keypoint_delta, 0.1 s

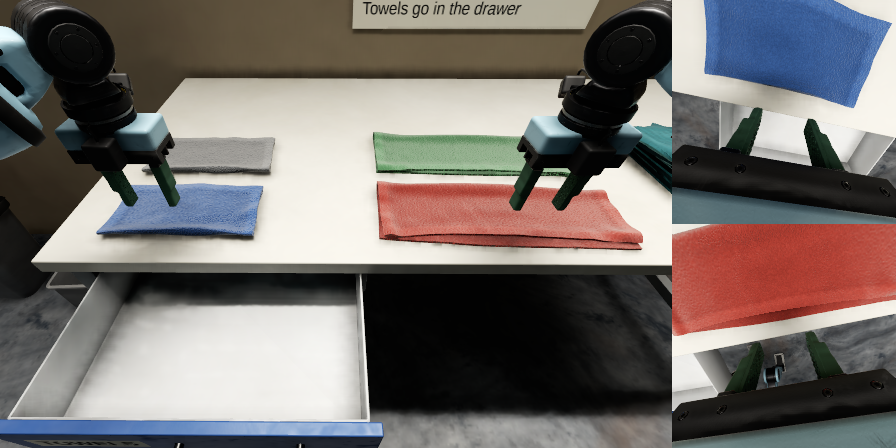R 298 310 347, 0 100 -1, 100 0 1, 54. L -276 310 357, 0 100 0, 100 0 -1, 54. Base. Head 0 46. Camera 1219, 0 72 69, 100 0 0

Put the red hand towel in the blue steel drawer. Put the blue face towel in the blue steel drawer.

R500499498500500501500500501 L500499498500500501500500501 B542500501
